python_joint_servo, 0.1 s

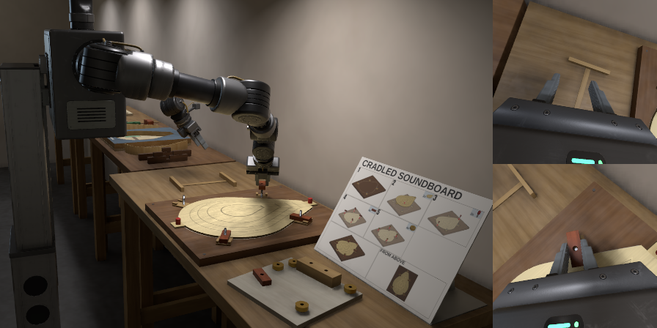R joints 79 7 -114 67 -25 1 -92, 642 45 88, 27 55 -79, 90 -44 0, 23. L joints 82 64 -106 119 -46 -45 -43, 532 401 154, 60 8 -80, 13 -99 0, 56. Torso joints 919. Base. Camera -91 -1453 593, 39 88 -26, 92 -40 4
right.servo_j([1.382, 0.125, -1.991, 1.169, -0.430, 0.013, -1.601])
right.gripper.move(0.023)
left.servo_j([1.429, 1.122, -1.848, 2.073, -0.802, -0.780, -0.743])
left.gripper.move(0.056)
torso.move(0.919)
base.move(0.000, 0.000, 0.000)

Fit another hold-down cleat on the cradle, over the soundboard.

right.servo_j([1.370, 0.119, -1.995, 1.151, -0.422, 0.017, -1.610])
right.gripper.move(0.000)
left.servo_j([1.429, 1.123, -1.848, 2.072, -0.801, -0.779, -0.744])
